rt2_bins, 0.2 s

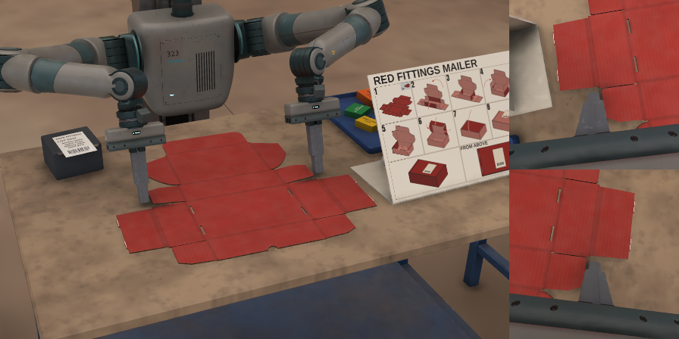R 703 -305 20, 34 -1 -94, -5 -100 0, 0. L 724 128 20, 34 -1 -94, -5 -100 0, 0. Base. Camera 2156 -630 917, -81 33 -49, 38 93 1

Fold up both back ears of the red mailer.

0 128 135 131 128 128 128 254 128 121 131 128 128 128 255 128 128 128
